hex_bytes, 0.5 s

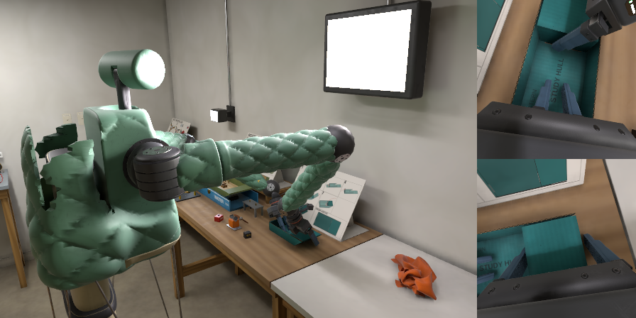R 283 811 1503, 46 86 20, 52 -7 -85, 102. L 202 815 1617, 30 81 -49, -85 0 -52, 21. Base. Camera 832, -1 27 96, 100 4 0

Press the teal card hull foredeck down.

8A07D76EF86B80083C13A7FD8017FD800800800CE0800800800
